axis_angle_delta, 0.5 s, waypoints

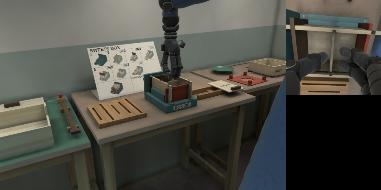R 910 -238 149, -3 3 -100, -100 0 3, 22, tips 0 -23 176, 15 21 178, -15 21 178. Base. Camera -27 364 467, 84 -40 -35, -44 -89 -4

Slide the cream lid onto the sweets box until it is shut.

position: 0.1 0.0 2.4; rotation: -0.39 0.91 0.14 0.2; gripper: 2.2; thumb: 0.0 0.0 0.0; index: 0.0 0.0 0.0; middle: 0.0 0.0 0.0
base: 0.0 0.0 0.0
